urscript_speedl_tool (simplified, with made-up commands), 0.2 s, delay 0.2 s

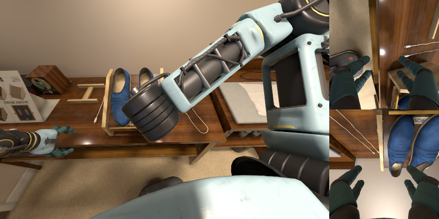R -23 283 269, -1 65 76, -100 1 -3, 95, tips 19 -55 131, 19 56 131, -19 55 131, -19 -55 131. L -418 462 177, 1 93 37, -3 -37 93, 60, tips 18 38 131, 19 -38 131, -19 -38 131, -19 38 131. Base. Camera 590, 0 80 60, 100 0 0

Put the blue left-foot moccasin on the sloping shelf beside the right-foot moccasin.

right: speedl(in_tool([0.000, 0.001, -0.001, 0.00, 0.00, 0.00]), a=5)
right: rq_move(38)
right: set_thumb([0.000, 0.000, 0.000])
right: set_index([0.000, 0.000, 0.000])
right: set_middle([0.000, 0.000, 0.000])
right: set_ring([0.000, 0.000, 0.000])
left: speedl(in_tool([0.000, 0.000, 0.000, 0.00, 0.00, 0.00]), a=5)
left: rq_move(120)
left: set_thumb([0.000, 0.000, 0.000])
left: set_index([0.000, 0.000, 0.000])
left: set_middle([0.000, 0.000, 0.000])
left: set_ring([0.000, 0.000, 0.000])
set_base([0.000, 0.000, 0.00])
